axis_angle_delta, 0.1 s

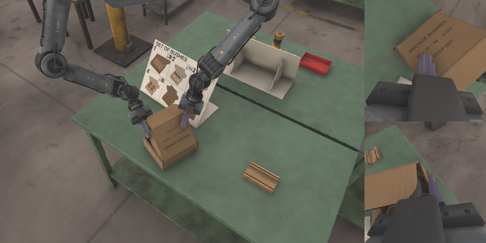R 428 -89 154, 87 21 -44, 21 -98 -3, 17. L 437 60 185, 18 -37 -91, -52 -82 23, 0. Base. Camera 1116 -181 1093, -59 20 -78, 32 95 1

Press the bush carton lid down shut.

right position: -0.1 0.0 0.0; rotation: -0.34 0.17 -0.93 0.1; gripper: 1.7
left position: -0.1 0.0 -0.1
base: 0.0 0.0 0.0
